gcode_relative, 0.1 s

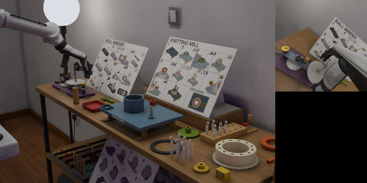R 600 135 91, -1 -1 -100, 100 0 -1, 118, tips 21 -3 176, 34 136 178, 9 136 178, -14 57 94, -30 55 84. Base. Camera -294 -1748 638, 54 79 -30, 82 -57 -2

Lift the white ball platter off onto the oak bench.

G91 G1 X-0.4 Y-0.3 Z-2.4 A0.0 B0.0 C0.0 S117.2
M100 (thumb) -0.1 2.1 0.0
